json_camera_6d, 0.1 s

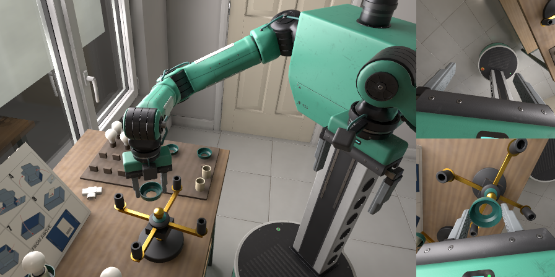R -149 133 832, -3 79 61, 96 -15 24, 57. L 244 81 569, -4 80 60, -54 -52 66, 110. Base. Camera 840, 4 -80 -60
{"right": {"position": [-0.149, 0.133, 0.832], "rotation": [-0.285, -0.589, 0.757, 0.958, -0.151, 0.243], "gripper": 0.057}, "left": {"position": [0.244, 0.081, 0.569], "rotation": [-0.839, 0.302, -0.453, -0.543, -0.521, 0.658], "gripper": 0.110}, "base": [0.000, 0.000, 0.000]}

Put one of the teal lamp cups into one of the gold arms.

{"right": {"position": [-0.159, 0.167, 0.791], "rotation": [-0.286, -0.584, 0.760, 0.958, -0.147, 0.247], "gripper": 0.052}, "left": {"position": [0.244, 0.081, 0.569], "rotation": [-0.839, 0.303, -0.452, -0.543, -0.522, 0.658], "gripper": 0.110}, "base": [0.000, 0.000, 0.000]}
